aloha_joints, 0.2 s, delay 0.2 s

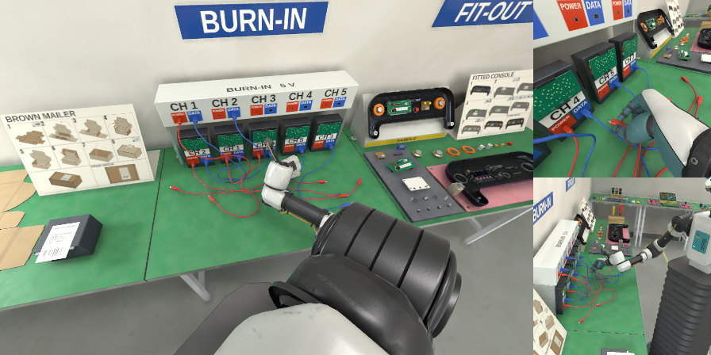R joints -12 37 100 -16 -75 139, 389 -548 75, 61 -21 -76, -33 -94 -1, 0, tips 16 37 124, 16 58 125, 7 45 63, -10 42 56, -22 42 51. Torso joints 370. Base. Head -49 49. Camera 53 -64 688, 42 -49 -76, -75 -66 2
[-0.202, 0.640, 1.752, -0.287, -1.315, 2.428, 0.00, 0.016, 0.037, 0.124, 0.016, 0.058, 0.125, 0.007, 0.045, 0.063, -0.010, 0.042, 0.056, -0.022, 0.042, 0.051, 0.370, 0.000, 0.000, 0.000, -0.851, 0.848]

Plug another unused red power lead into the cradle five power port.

[0.057, 0.607, 1.371, -0.314, -1.352, 2.516, 0.00, 0.018, 0.054, 0.118, 0.019, 0.042, 0.119, 0.007, 0.045, 0.063, -0.010, 0.042, 0.056, -0.021, 0.041, 0.052, 0.370, 0.000, 0.000, 0.000, -0.851, 0.849]
